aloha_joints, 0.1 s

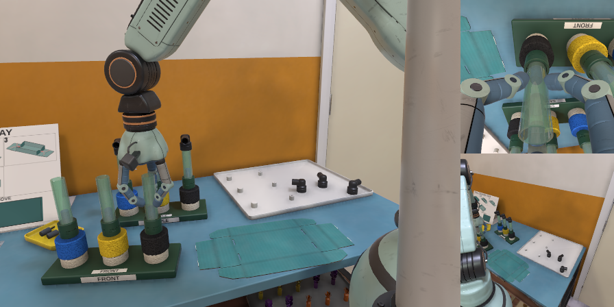R joints -40 30 104 -10 40 16, 389 311 159, 6 -2 -100, 86 51 4, 19, tips 0 -18 146, 13 9 145, -16 9 145. Torso joints 307. Base. Camera -154 449 406, 82 -50 -28, -53 -85 -3
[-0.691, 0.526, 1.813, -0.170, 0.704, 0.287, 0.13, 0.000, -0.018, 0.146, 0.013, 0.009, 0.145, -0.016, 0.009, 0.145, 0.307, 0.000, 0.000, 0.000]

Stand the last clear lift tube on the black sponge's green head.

[-0.691, 0.524, 1.814, -0.169, 0.705, 0.284, 0.02, -0.001, 0.007, 0.132, -0.014, -0.008, 0.124, 0.015, -0.009, 0.123, 0.307, 0.000, 0.000, 0.000]
